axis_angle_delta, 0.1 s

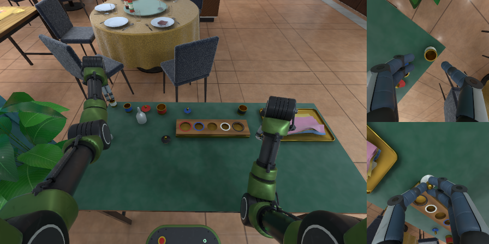R 515 -347 119, 0 0 -100, -79 62 1, 0, tips 0 -9 144, 12 9 147, -12 4 145. L 791 414 100, 0 0 -100, 87 49 0, 54, tips 0 36 146, 12 -35 146, -12 -35 147. Base. Head 0 52. Camera 110 0 727, 61 0 -79, 0 -100 0

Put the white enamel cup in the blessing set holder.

right position: 1.7 -3.1 -0.3; rotation: -0.07 0.02 -1.00 3.5; thumb: 0.0 0.8 -0.3; index: 0.0 -0.9 -0.4; middle: 0.0 -0.3 -0.1
left position: 0.8 0.4 -1.6; rotation: 0.32 -0.95 -0.01 0.3; gripper: 5.4; thumb: 0.0 0.0 0.0; index: 0.0 0.0 0.0; middle: 0.0 0.0 0.0
base: 0.0 0.0 0.0
